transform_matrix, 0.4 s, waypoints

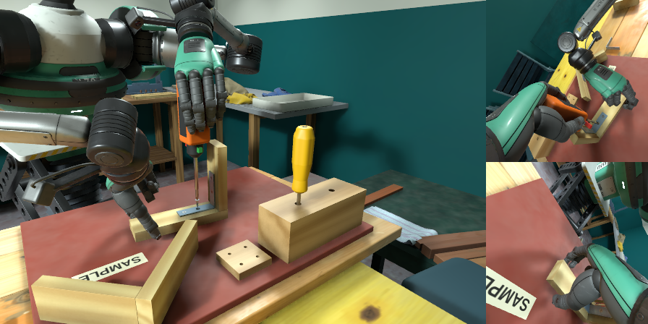R 446 -101 34, 11 35 -93, -95 31 0, 62, tips 15 8 125, 24 85 126, 6 85 125, -10 40 66, -21 39 59. L 484 -11 199, 3 6 -100, -67 74 2, 31, tips 33 -28 123, 19 -77 125, 4 -70 125, -12 -66 121, -28 -71 109. Base. Camera 862 -392 312, -55 76 -33, 81 59 0
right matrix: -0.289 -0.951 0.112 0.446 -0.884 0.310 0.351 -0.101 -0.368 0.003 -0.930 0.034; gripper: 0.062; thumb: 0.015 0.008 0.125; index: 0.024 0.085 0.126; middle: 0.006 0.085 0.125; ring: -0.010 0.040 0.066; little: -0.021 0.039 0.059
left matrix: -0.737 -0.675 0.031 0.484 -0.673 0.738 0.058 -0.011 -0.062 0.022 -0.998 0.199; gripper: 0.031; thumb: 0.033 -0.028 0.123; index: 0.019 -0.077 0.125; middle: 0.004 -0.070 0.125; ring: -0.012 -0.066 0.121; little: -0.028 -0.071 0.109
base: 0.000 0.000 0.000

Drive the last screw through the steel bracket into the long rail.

right matrix: -0.289 -0.951 0.112 0.445 -0.884 0.310 0.351 -0.101 -0.368 0.002 -0.930 0.035; index: 0.024 0.086 0.126
left matrix: -0.737 -0.675 0.031 0.483 -0.673 0.738 0.058 -0.011 -0.062 0.022 -0.998 0.197; gripper: 0.016; thumb: 0.026 -0.065 0.105; index: 0.020 -0.053 0.119; middle: 0.005 -0.057 0.120; ring: -0.013 -0.065 0.121
